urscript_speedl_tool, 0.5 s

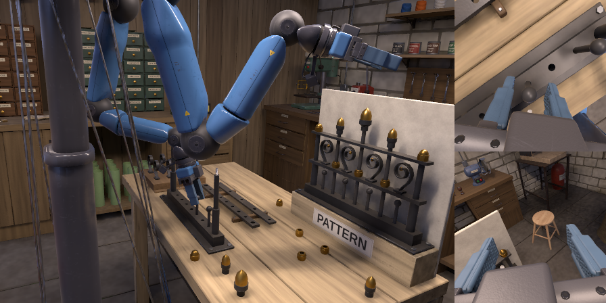R 339 -5 778, 95 29 -12, -13 0 -99, 94. L -89 474 1145, 31 95 -10, -30 0 -95, 42. Base. Camera 573, 1 25 97, 100 -3 0

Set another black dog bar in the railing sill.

speedl(in_tool([0.000, 0.000, 0.000, 0.00, 0.00, 0.00]), a=5) # right
rq_move(0) # right
speedl(in_tool([0.010, -0.032, -0.081, 0.00, 0.00, 0.00]), a=5) # left
rq_move(140) # left
set_base([0.000, 0.000, 0.000])
